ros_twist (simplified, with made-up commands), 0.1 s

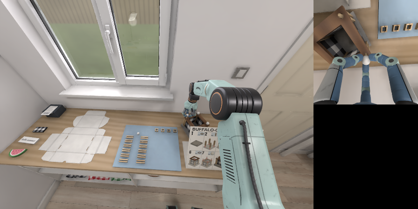R 611 6 165, 0 1 -100, 56 83 1, 16, tips 0 -16 146, 14 8 145, -14 8 146. Base. Camera 54 215 790, 73 5 -69, 6 -100 0

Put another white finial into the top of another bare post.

twist: {linear: {x: 0.000, y: 0.000, z: 0.000}, angular: {x: 0.00, y: 0.00, z: 0.00}}
gripper: {position: 0.001}
thumb: {thumb_x: 0.000, thumb_y: 0.000, thumb_z: 0.000}
index: {index_x: -0.011, index_y: 0.000, index_z: 0.000}
middle: {middle_x: 0.000, middle_y: 0.000, middle_z: 0.000}
cmd_vel: {linear: {x: 0.000, y: 0.000}, angular: {z: 0.00}}
